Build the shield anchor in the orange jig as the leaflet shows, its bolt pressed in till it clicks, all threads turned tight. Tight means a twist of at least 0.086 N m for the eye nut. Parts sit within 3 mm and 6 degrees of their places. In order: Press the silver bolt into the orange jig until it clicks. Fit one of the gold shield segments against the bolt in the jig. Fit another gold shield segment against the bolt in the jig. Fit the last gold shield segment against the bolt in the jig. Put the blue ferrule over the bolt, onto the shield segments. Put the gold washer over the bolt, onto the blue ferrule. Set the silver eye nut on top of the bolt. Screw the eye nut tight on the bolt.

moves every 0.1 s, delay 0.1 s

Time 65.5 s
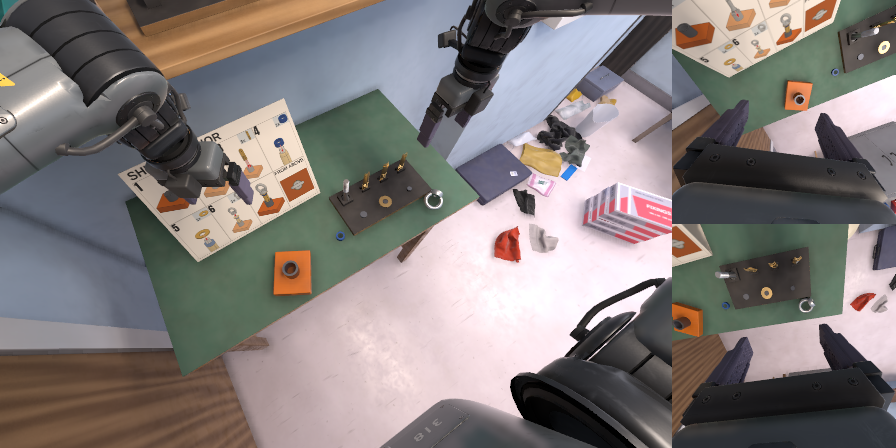C566 R557614354498600500584501554094e608521302 L449611312506600506600494498094e420531239 E469566

hold
B500498500
B499492500
B498484500
B497475500
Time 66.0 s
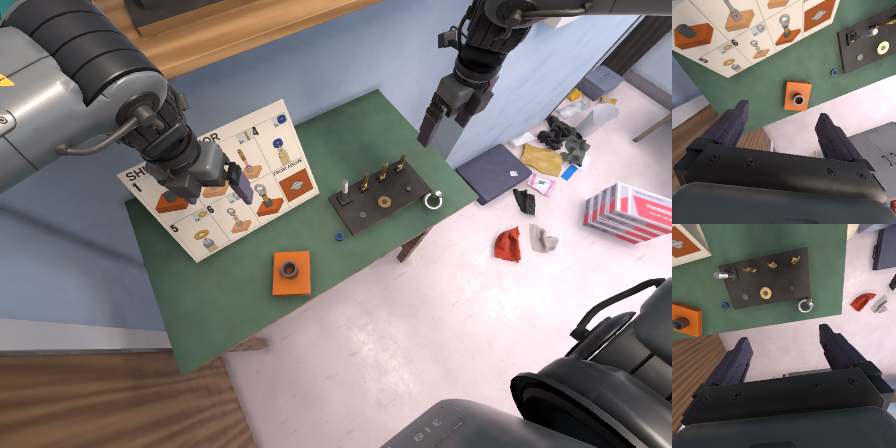C566 R557614354498600500584501554094e607521302 L449611312506600506600494498094e419531239 E469566

B496467500
B495460500
B495454500
B494448500
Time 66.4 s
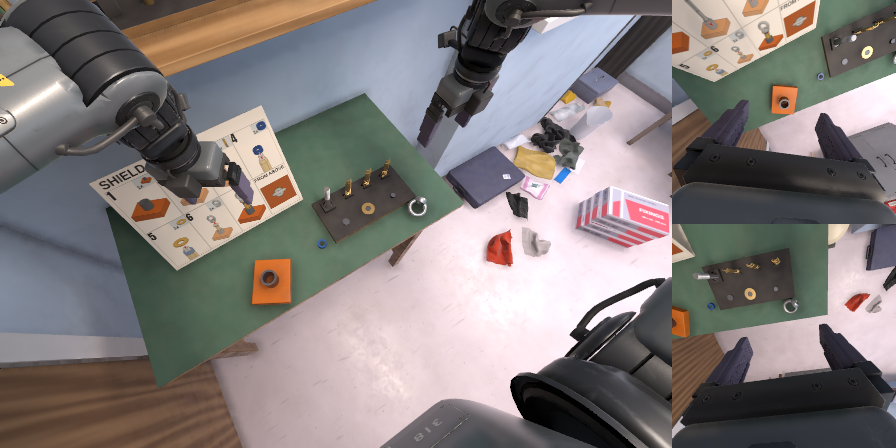C566 R557614354498600500584501554094e608521302 L449611312506600506600494498094e420531239 E469566

B493443500
B493439500
B493436499
B492433499
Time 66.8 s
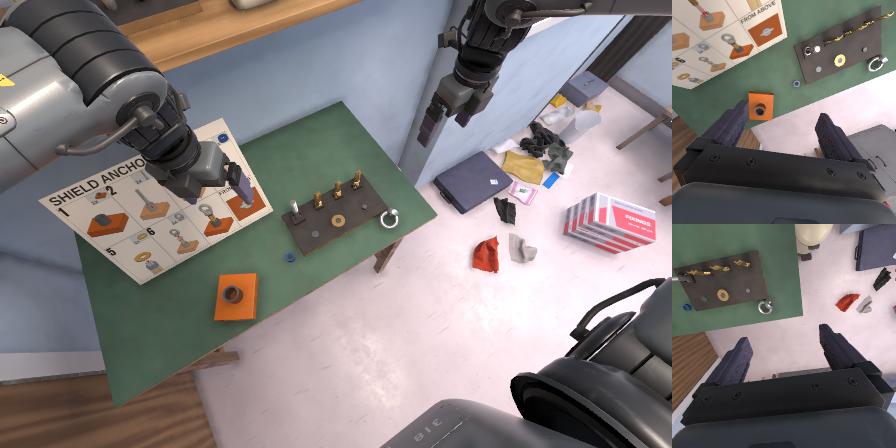C566 R557614354498600500584501554094e605521301 L449611312506600506600494498094e417531237 E469566

B492431500
B492431500
B492432500
B492433500
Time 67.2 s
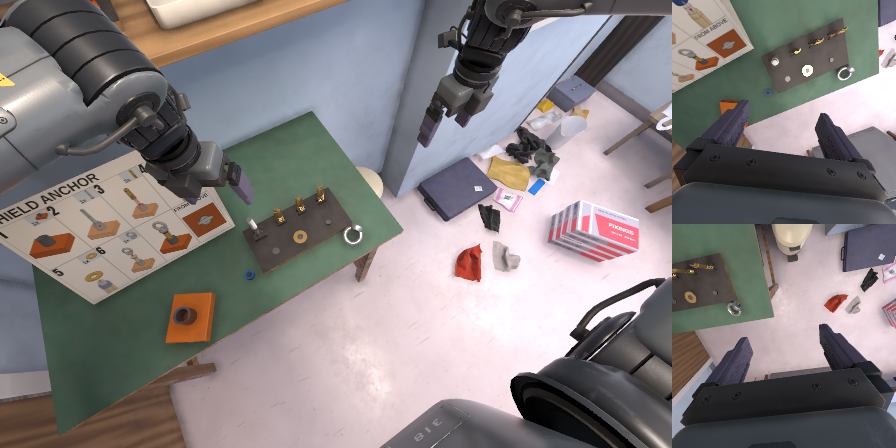C566 R557614354498600500584501554094e604521301 L449611312506600506600494498094e416531237 E469566

B493435500
B493438500
B493443500
B494448500
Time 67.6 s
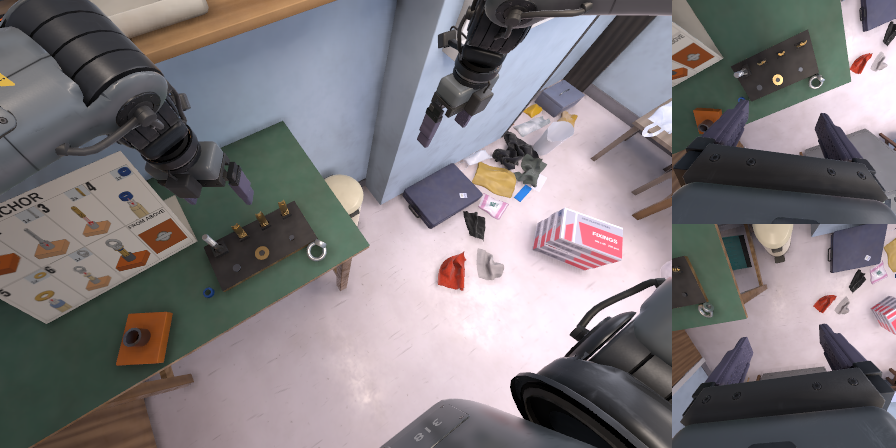C566 R557613355498600500584501554094e608521302 L449611312506600506600494498094e420531239 E469566

B495454500
B495460500
B496467500
B497474500
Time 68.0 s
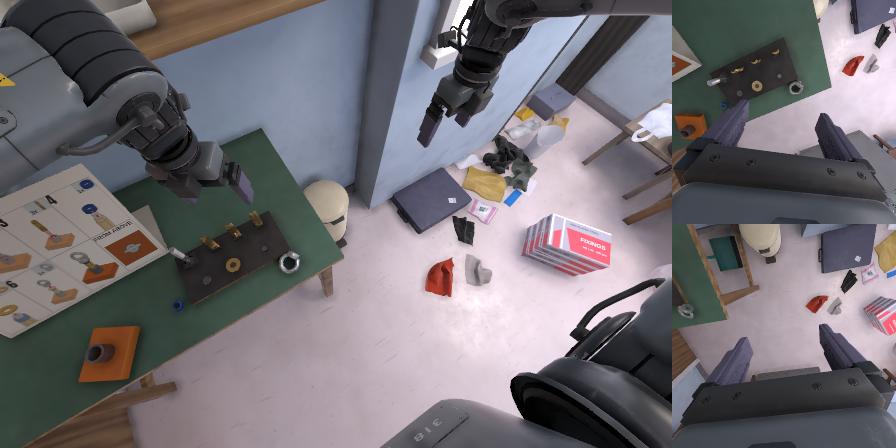C566 R557613355498600500584501554094e606521301 L449611312506600506600494498094e418531238 E469566

B498482500
B499491500
hold
hold
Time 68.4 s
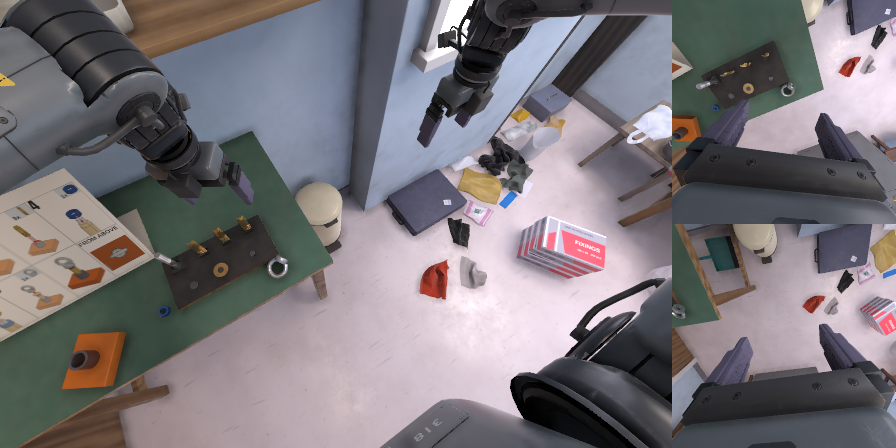C566 R557613355498600500584501554094e608521302 L449611312506600506600494498094e420531239 E469566

hold
hold
hold
hold
E506500
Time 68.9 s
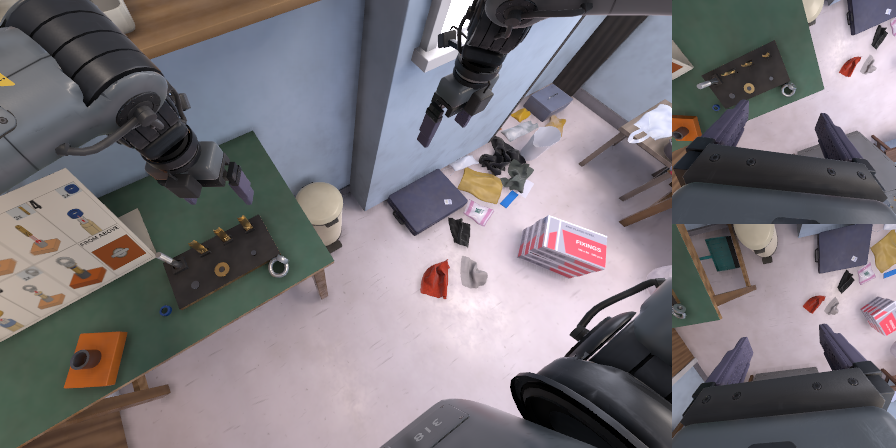C566 R557614354498600500584501554094e608521302 L449611312506600506600494498094e420531239 E469566

E525500
E555500
E588500
E617500
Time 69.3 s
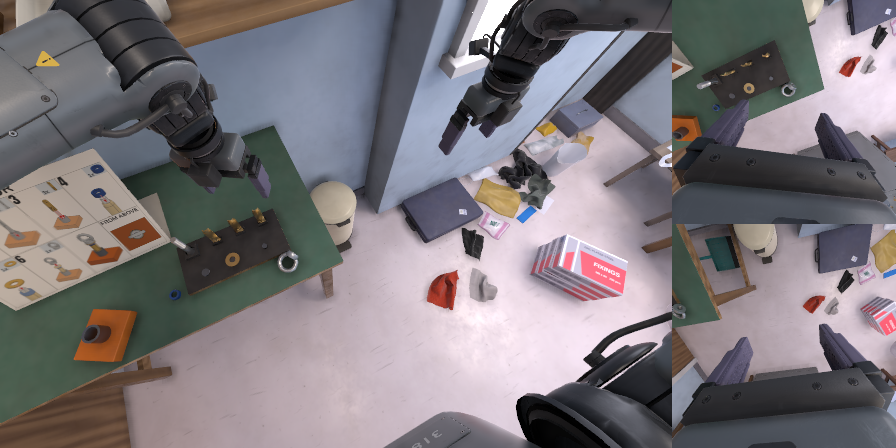C566 R573614346498600501591501541094e616521287 L460611319507600505599494484094e421531250 E477566

E636500
E643500
E637500
E619500
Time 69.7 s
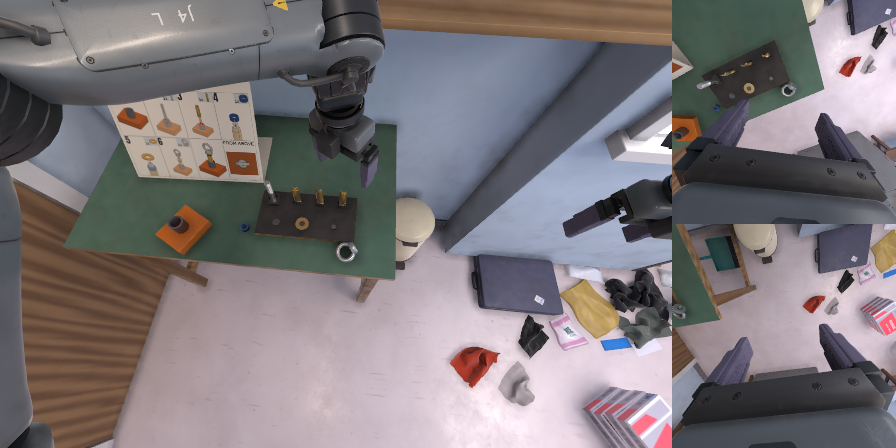C566 R617614298499600501600501492094e627521225 L506611329508600501579494438094e438531287 E506566

E590500
E555500
hold
hold
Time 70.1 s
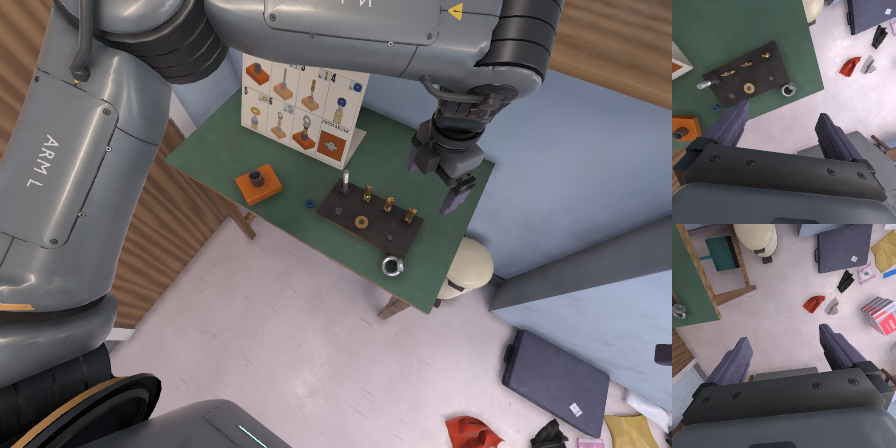C566 R633614241500600502586501449094e609521171 L546611318508600497543494410094e468531310 E532566

hold
hold
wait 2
L496505504502497498460e493499503
L492512509504495497460e485501508
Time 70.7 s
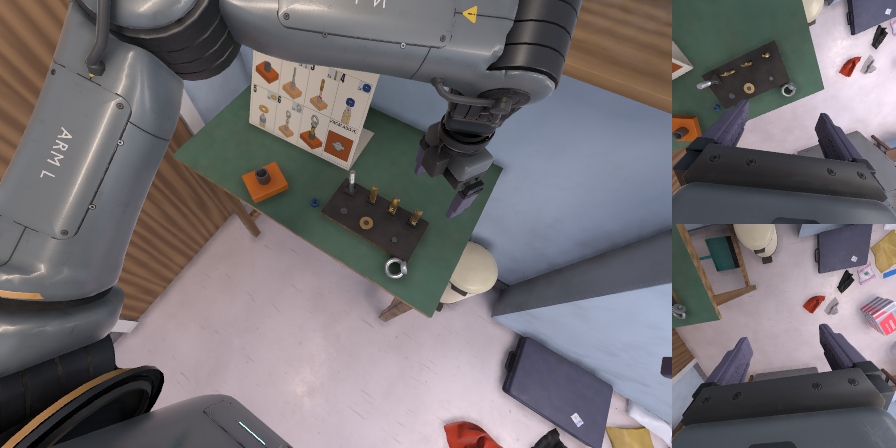C566 R633614238500600502585501447094e608521169 L548611317508600497541494409094e469531311 E533566

L487518515506492495460
L485522518508490494500
L483524520509488493460
L482526521509488492473
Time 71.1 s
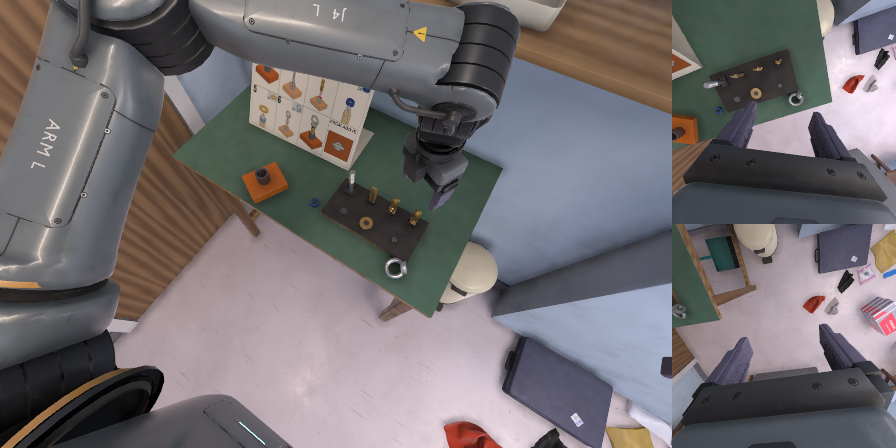C566 R633614238500600502585501447094e608521169 L543618323514599508552499414067e461533316 E533566

L481526522509488492500
L480526522510488493500
L481525521510488493500
L481526521509488493500
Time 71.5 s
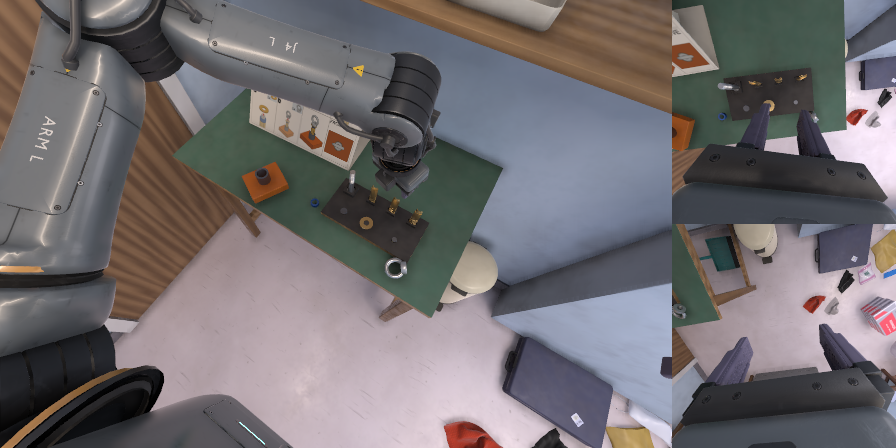C566 R633614238500600502585501447094e608521169 L534630332522594525567504426040e450540322 E533566

L481525522509488492500e486512506
L480525522510488492500e487514506
L480525521510488493500e490517506
L480526521509488493500
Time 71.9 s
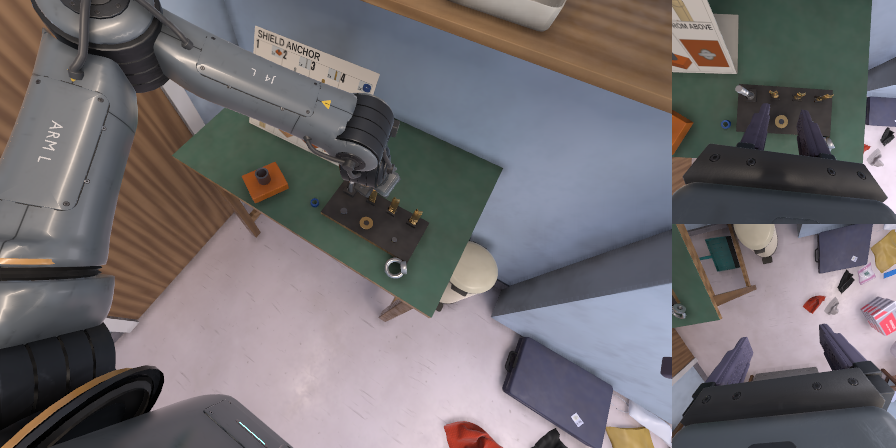C566 R633614238500600502585501447094e608521169 L526641342526586543580505440040e444546325 E533566

L480524521509487492500
L479524521510488493500
L481523519509489493500e493525505
L484520517508490494500e491527504
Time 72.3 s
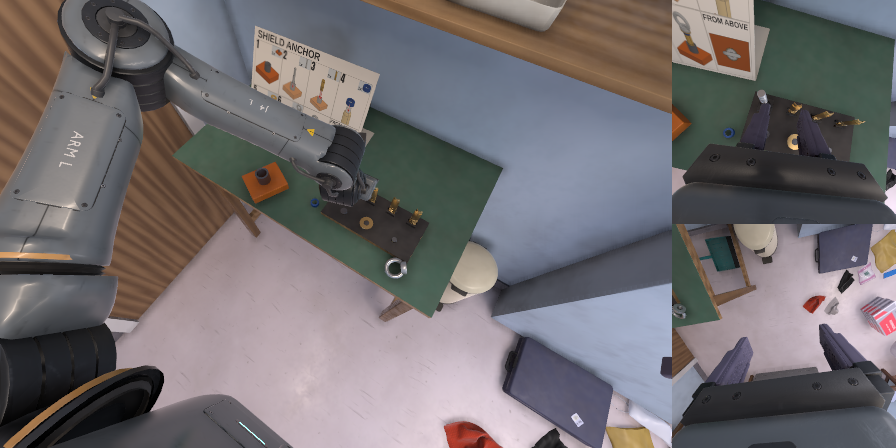C566 R633614238500600502585501447094e608521169 L517652351525576559590503457040e440555327 E533566

L487514513506493496500e490523503
L492509509504495497500e491518501
L496505504
L499502502
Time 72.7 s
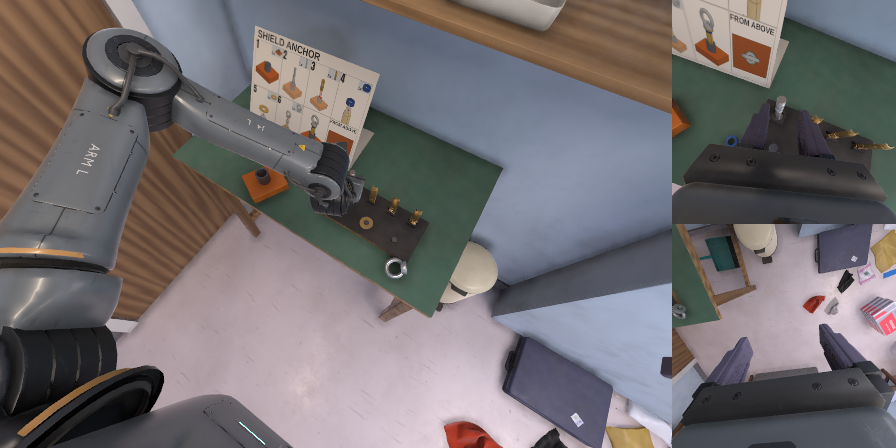C566 R633614238500600502585501447094e608521169 L511659357523569569595500468040e436565328 E533566

hold
L500500500
hold
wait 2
L501508507500499500500
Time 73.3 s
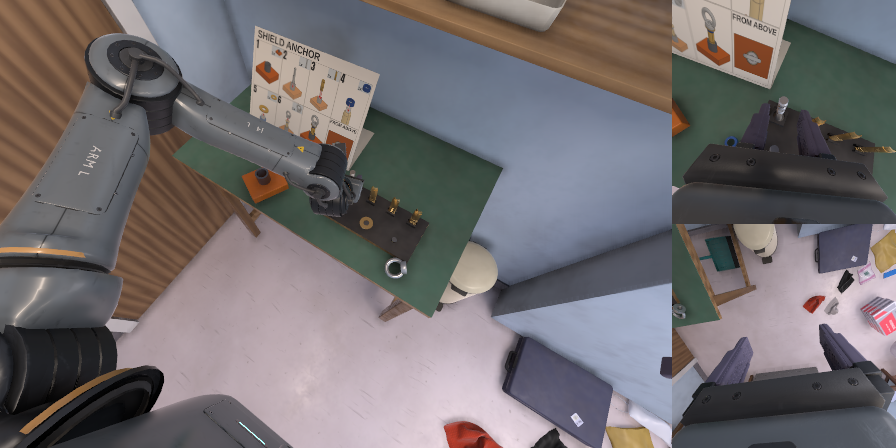C566 R633614238500600502585501447094e608521169 L511660357523568569595500469040e435566328 E533566

L503516514
L505518515e501514501
L505515514e498516499
L503513512
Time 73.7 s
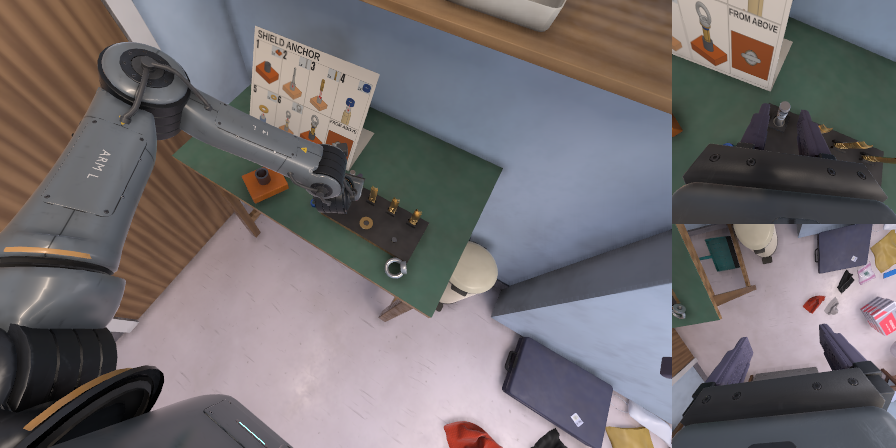C566 R633614238500600502585501447094e608521169 L512665362522568570595500470040e437569328 E533566

L503510510
L502506506
hold
hold
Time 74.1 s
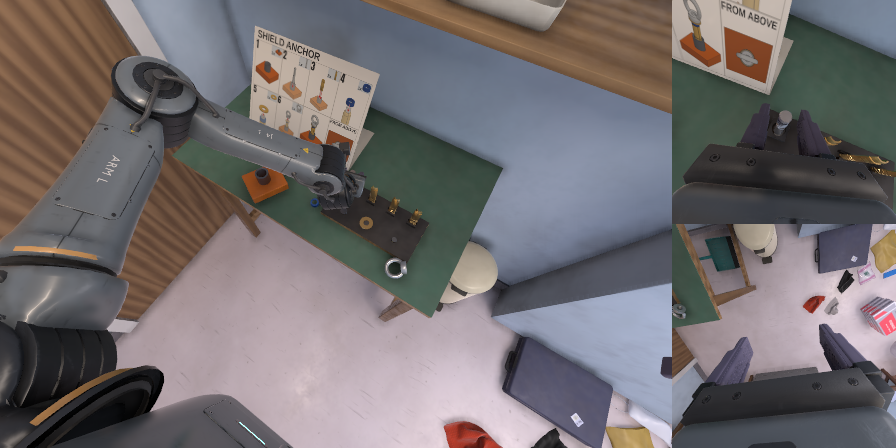C566 R633614238500600502585501447094e608521169 L513669366522568570595500470040e437573328 E533566

L500500500501500500482
hold
hold
hold
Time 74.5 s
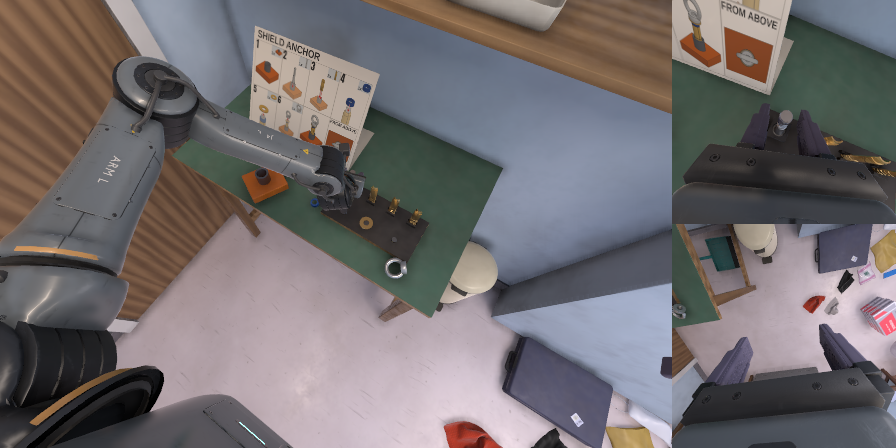C566 R633614238500600502585501447094e608521169 L513670366522568570595501469040e437573328 E533566

hold
hold
L501500500499500499478
hold
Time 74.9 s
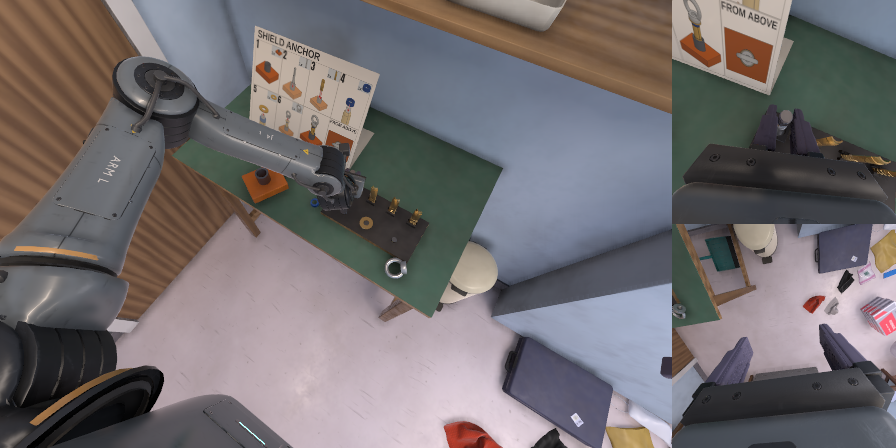C566 R633614238500600502585501447094e608521169 L513670366522568570595501469022e437573328 E533566

L500500500500500500500
hold
hold
hold
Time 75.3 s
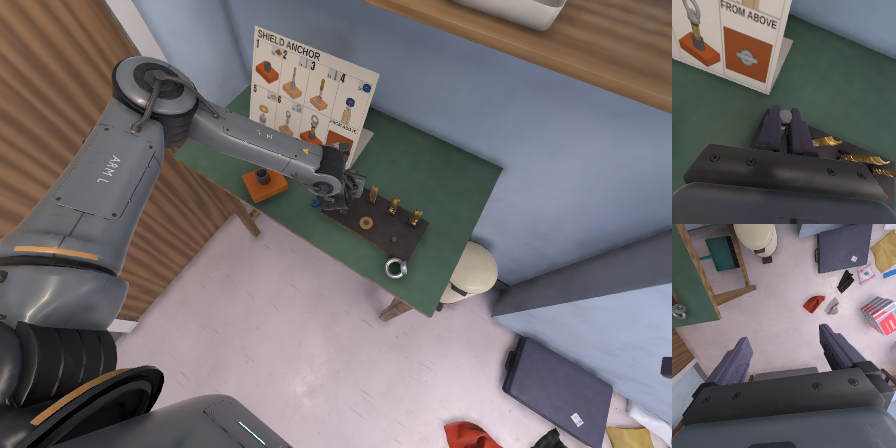C566 R633614238500600502585501447094e608521169 L513670366522568570595500469015e437573328 E533566

L500490500
L499481500
L492475502500498500500
L483475503500496500500
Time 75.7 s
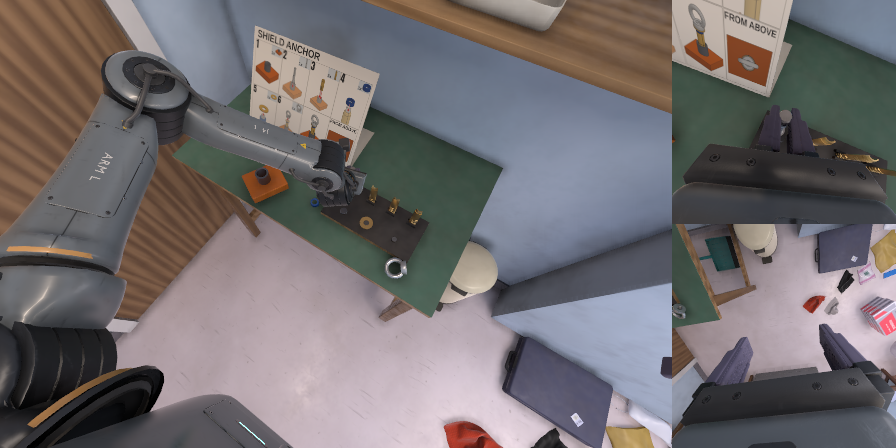C566 R633614238500600502585501447094e608521169 L512664366522568570595500470015e436571328 E533566

L468481504500494500500
L455488506500491500500e469492498
L448492506501489500500e469493497
L448492506501489500500e467495495
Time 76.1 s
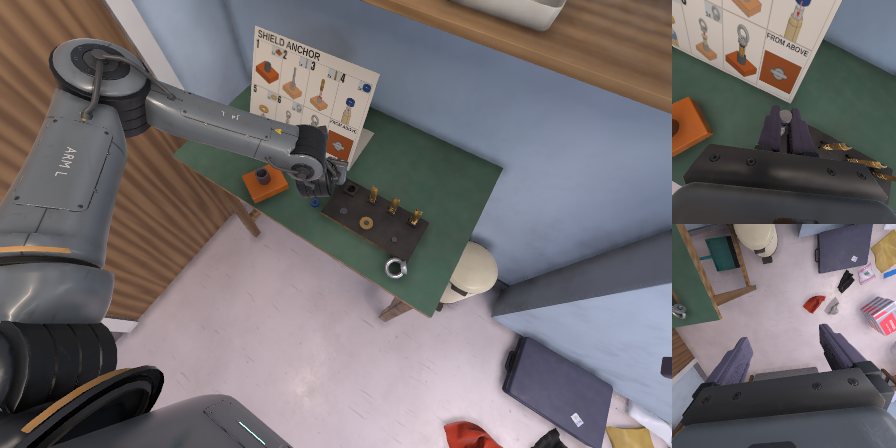C566 R633614238500600502585501447094e608521169 L497657368514568572598500481015e425567328 E533566

L449492506500489500500
L449492507500489500500
L449492506500489500500
L448492505500489500500
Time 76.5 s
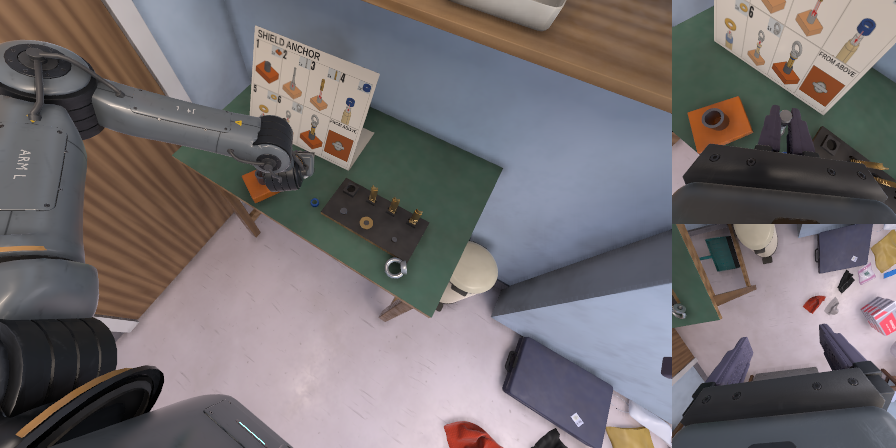C566 R633613238500600502585501447094e608521169 L477654370504568573600499495015e409565325 E533566

L448492506500489501500
L449492506500490501500e467498485
L454496506500490500500e471500484
L461501504500492500500e474505486
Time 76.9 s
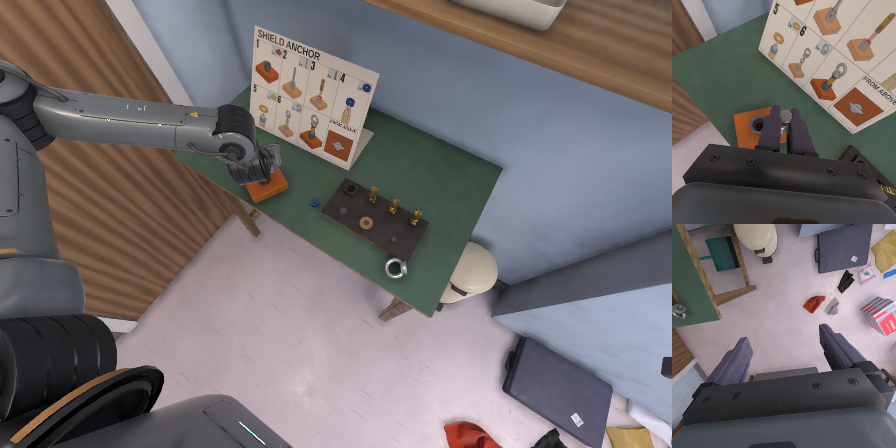C566 R633613238500600502585501447094e608521169 L451650372491568573599500513015e393565318 E533566

L476507502501495500500e484508490
L491511501501498500500e494509497
L499509501
L500504501
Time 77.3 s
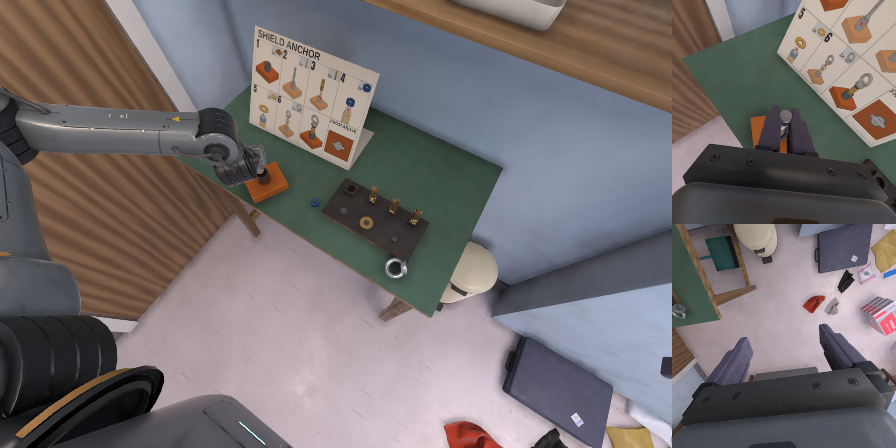C566 R633614238500600502585501447094e608521169 L442654373486568572598500520015e386568314 E533566

hold
L500500500
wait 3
L501500500
L501502500
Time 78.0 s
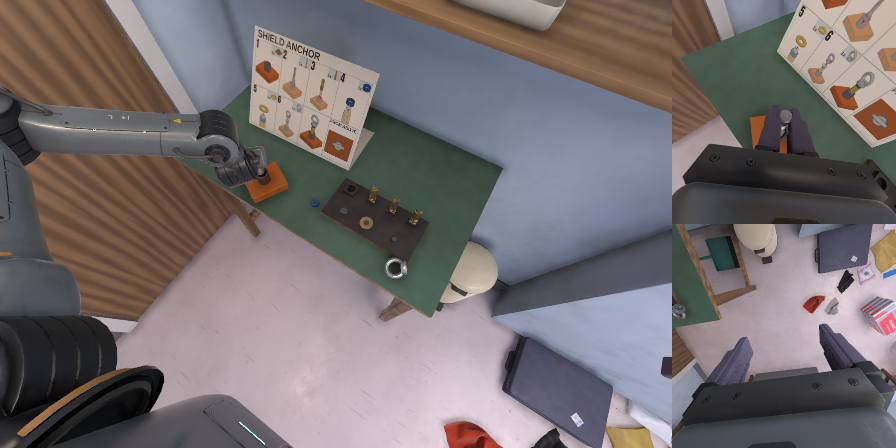C566 R633613238500600502585501447094e608521169 L442654373486568572598500519015e386568314 E533566

L501504500
L501505500
L501505500
L500505499
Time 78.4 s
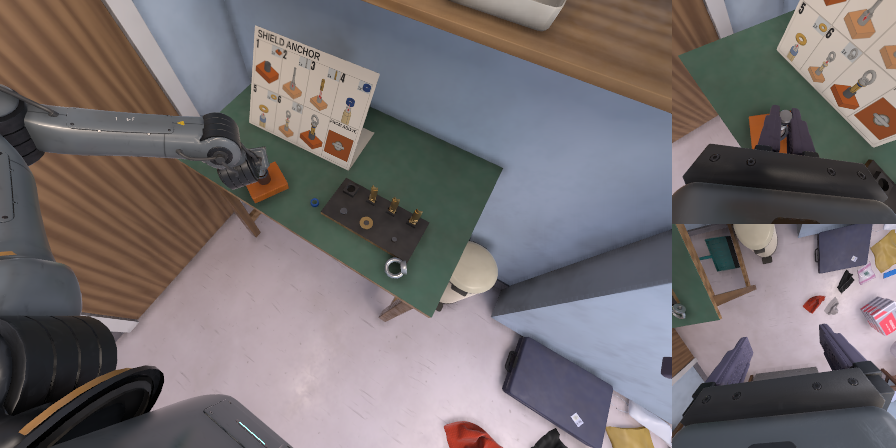C566 R633613238500600502585501447094e608521169 L443656373486568572598500520015e387569314 E533566

L500505499
L500505500
L500505500
L500505500
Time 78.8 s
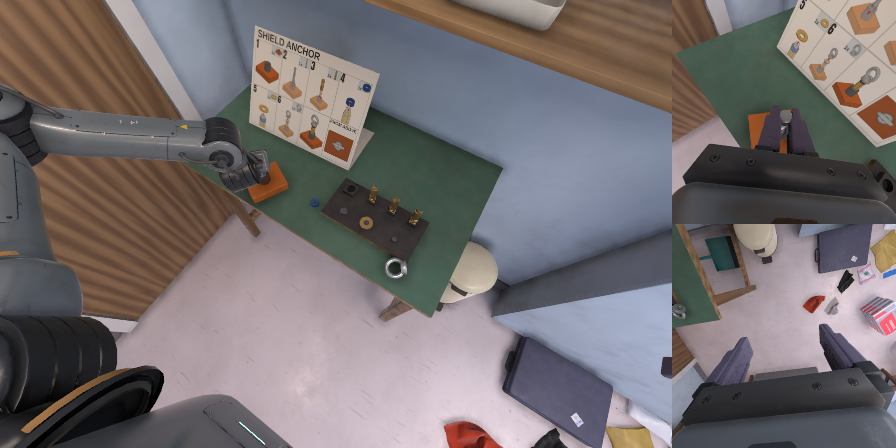C566 R633613238500600502585501447094e608521169 L443658373486568572598500520015e388570315 E533566

L500505500499500500500
L500505500
L500505500
L500505500
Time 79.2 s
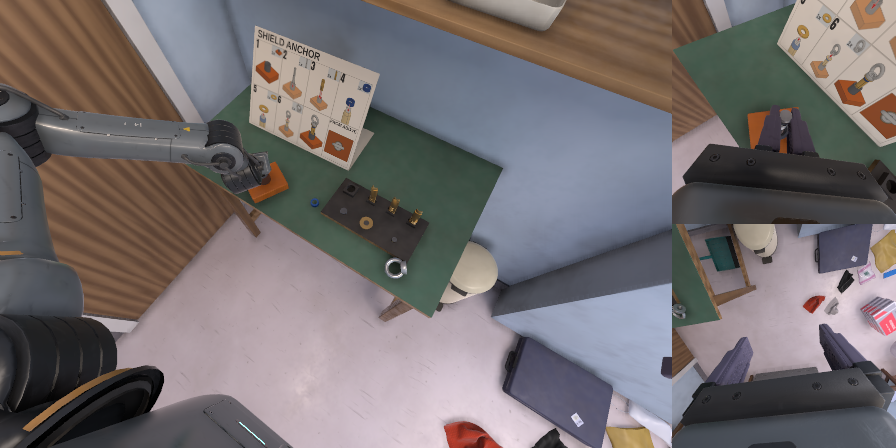C566 R633613238500600502585501447094e608521169 L443661373486568572598500520015e388570315 E533566

L500505500
L500504500
L500504500
L500505500
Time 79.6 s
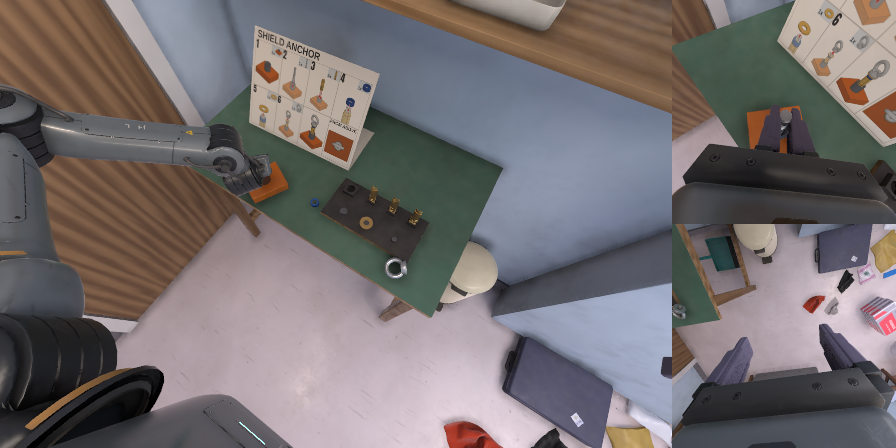C566 R633613238500600502585501447094e608521169 L443663373486568572598500520015e389571315 E533566

L500505499
L500504498e497506498
L500505497
L499506497
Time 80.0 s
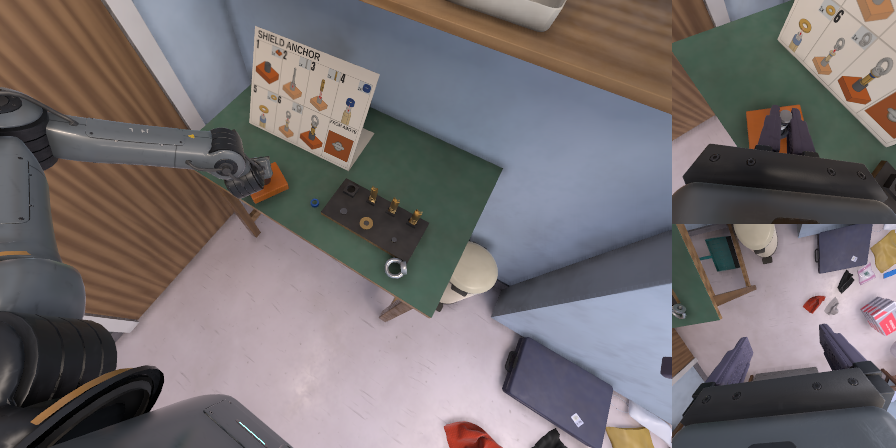C566 R633614238500600502585501447094e608521169 L443665373486568572598500520015e389573315 E533566

L499508496
L499510495
L499513494
L499515494
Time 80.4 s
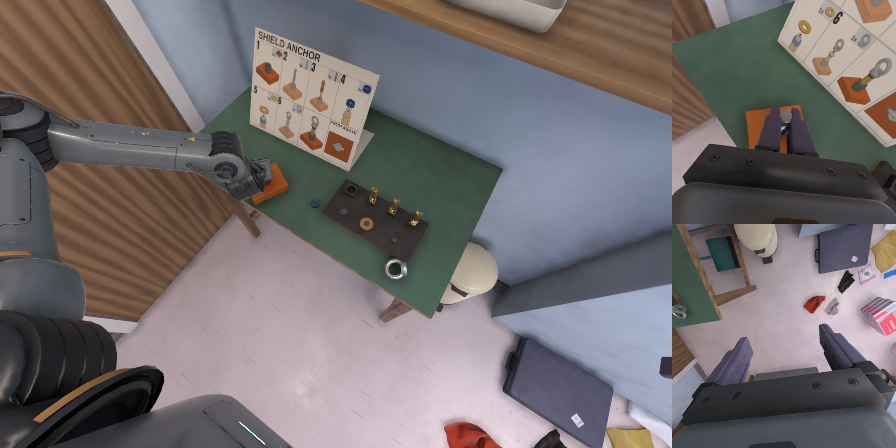C566 R633614238500600502585501447094e608521169 L443666373486567573598500520015e389574315 E533566

L501500498499500500500
L500501497
hold
hold
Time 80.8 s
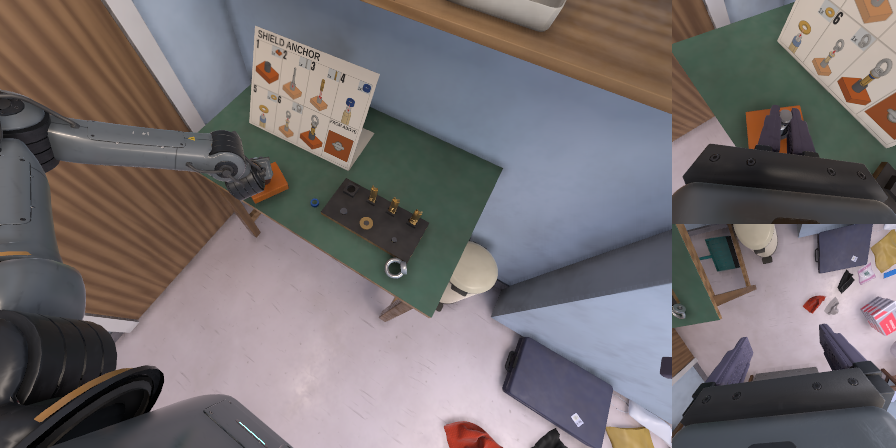C566 R633614238500600502585501447094e608521169 L443665373485567573598500520015e389574315 E533566

hold
hold
L499499499498501500500
L499497500
L499497500498500500500
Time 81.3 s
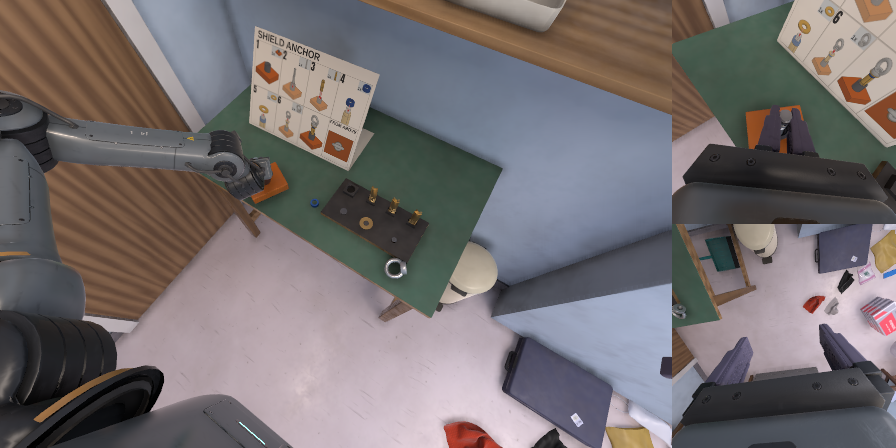C566 R633614238500600502585501447094e608521169 L443666373486567573598500519015e388574315 E533566

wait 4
L499499500500500500500
hold
hold
hold
L500499500
hold
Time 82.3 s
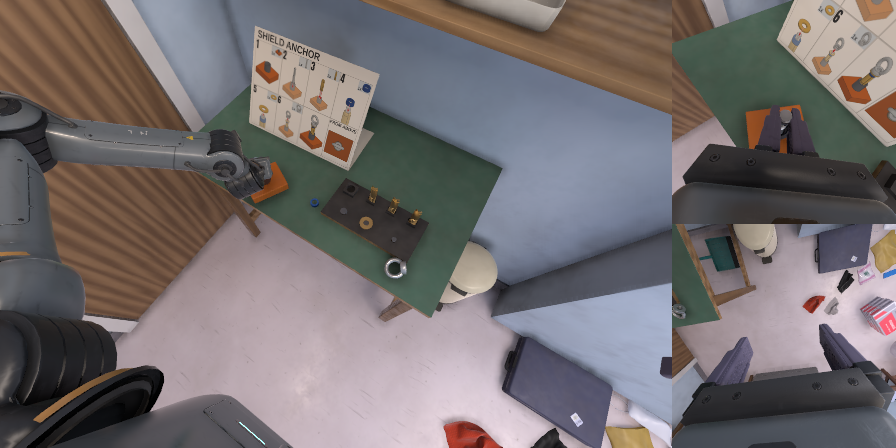C566 R633614238500600502585501447094e608521169 L443666373486567573598500519015e388573315 E533566

hold
hold
L499500500500500500521
hold
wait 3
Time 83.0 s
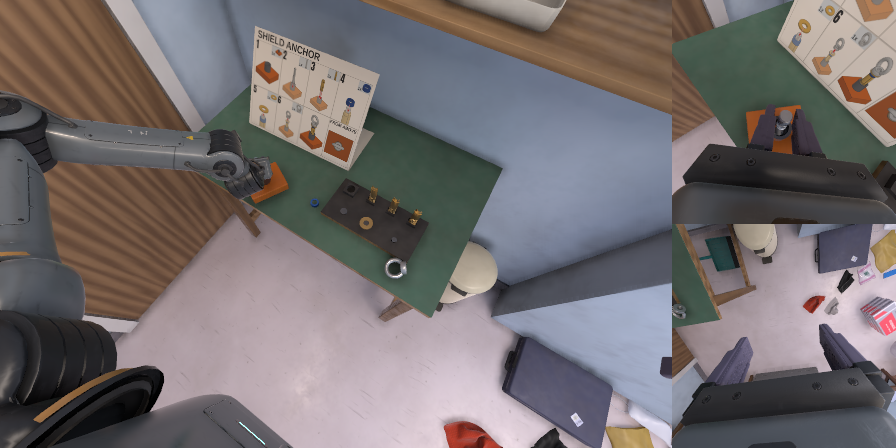C566 R633614238500600502585501447094e608521169 L443666373486567573598500519026e388573315 E533566

L501500500
L501498498
L502491492499500500500
L504483485
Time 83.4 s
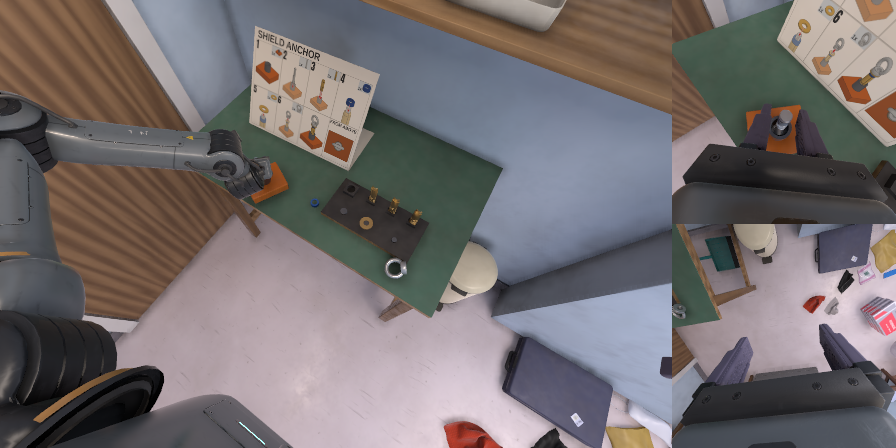C566 R633614238500600502585501447094e608521169 L443665373486567573598500519036e388573315 E533566

L511479477500502500503
L522481474500505500500
L538492480500509500500
L550502487500513500500e530501516
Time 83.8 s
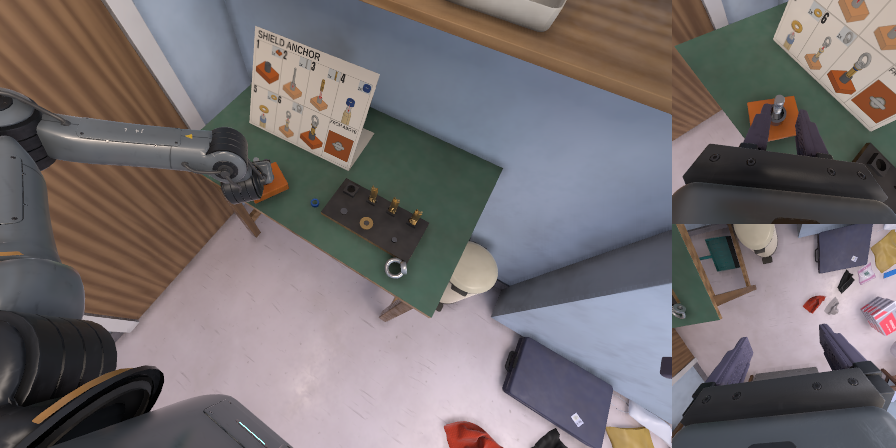C566 R633614238500600502585501447094e608521169 L448657364489568573599500515036e389572315 E533566

L555507490500514500500e533501517
L556507490500515500500e532502513
L556507489500515500500e531503512
L555508488500515500500e531503510
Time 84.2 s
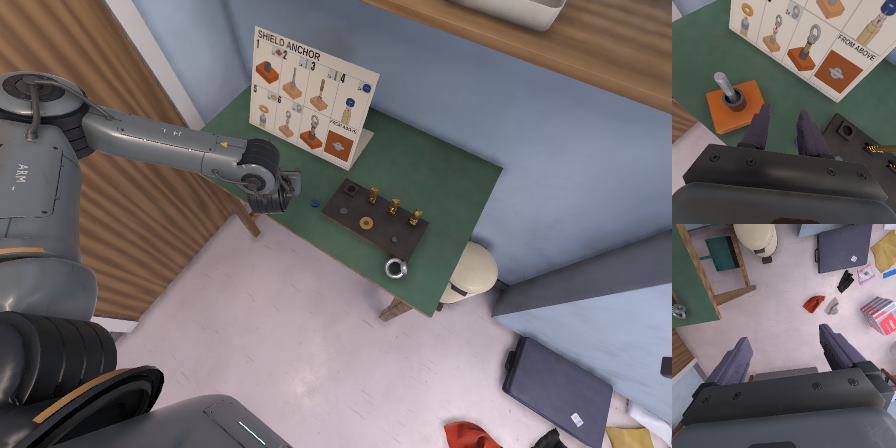C566 R633614238500600502585501447094e608521169 L472659359504568573600500494039e403573322 E533566

L555507489500515500500e531502508
L556507489500516500500e531500507
L555507488500516500500e531500506
L554506488500515500500e532500506
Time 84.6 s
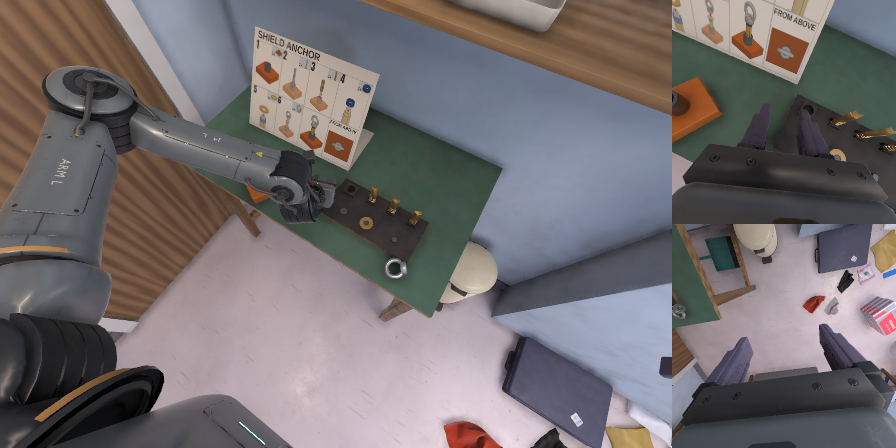C566 R633614238500600502585501447094e608521169 L496663354520568571596500472039e417575327 E533566

R500500500 L551506489499514499500e531498503
L546506490499513499500
L533504493500510500500
L521503495500506500500
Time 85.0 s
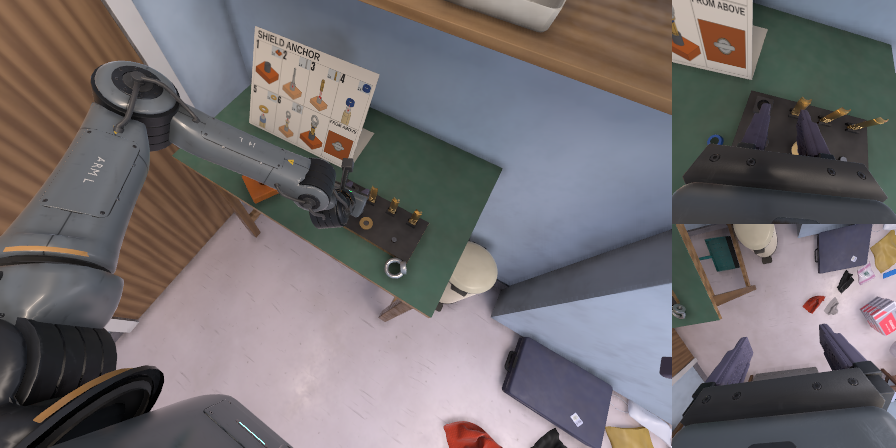C566 R633614238500600502585501447094e608521169 L519665350535568564588500452039e431574328 E533566

L510502498
L503501499500501500500
hold
L500499500
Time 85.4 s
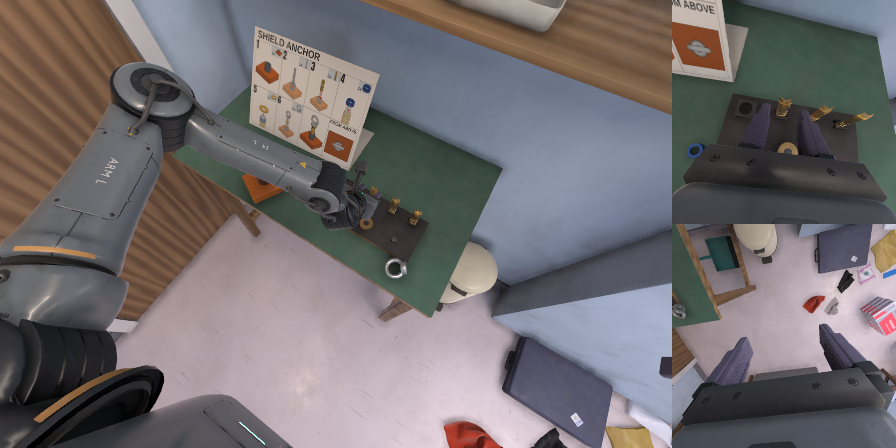C566 R633614238500600502585501447094e608521169 L525666349538568562585500447039e435575328 E533566

hold
hold
L501501501
L505507507
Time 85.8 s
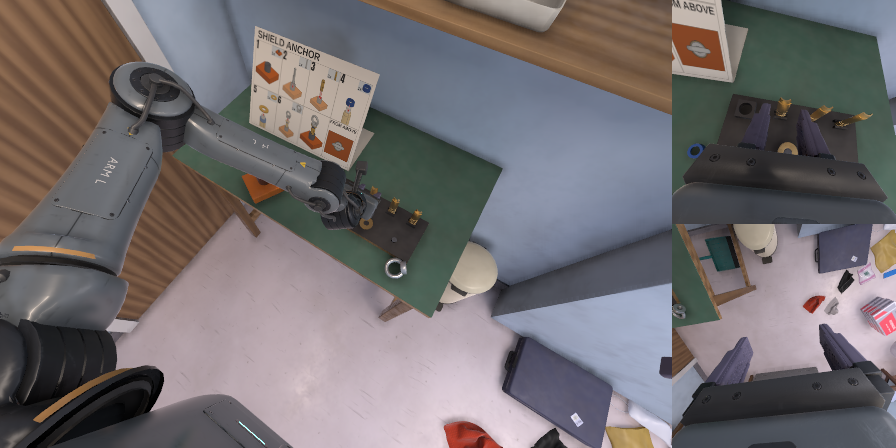C566 R633614238500600502585501447094e608521169 L525666349539568562585500447039e435575328 E533566

L509513513
L510514514500501499500
L509513513
L507512512500500500500
